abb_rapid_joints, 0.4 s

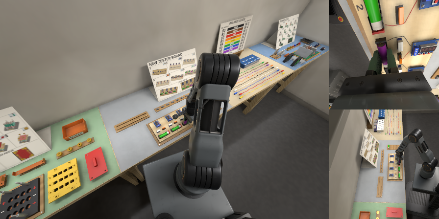R joints 25 32 127 0 21 -127, 377 -146 47, 0 0 -100, 98 21 0, 17. Torso joints 526. Base. Head -19 53. Camera 10 142 746, 57 -20 -80, -32 -95 0
MoveAbsJ [24.9,31.9,127.4,0.2,20.6,-127.2], vmax, fine, tool0;
g_MoveTo 16.9;
Set_torso [526.3];
Set_base [0.0,0.0,0.0];
Set_head [-18.8,52.8];

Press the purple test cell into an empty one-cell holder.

MoveAbsJ [24.8,32.7,127.2,0.2,20.0,-127.1], vmax, fine, tool0;
g_MoveTo 31.9;
Set_base [-0.2,0.0,0.0];
